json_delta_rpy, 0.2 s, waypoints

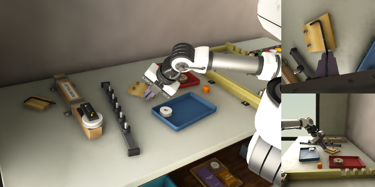R 744 -67 25, 54 11 -83, -66 -56 -50, 4. Camera 110 376 505, 71 -47 -52, -51 -86 6

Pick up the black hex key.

{"arm": {"position": {"x": 3.1, "y": 9.3, "z": 45.6}, "rotation": {"roll": -0.4, "pitch": 6.3, "yaw": -4.3}, "grip": 0.00}}
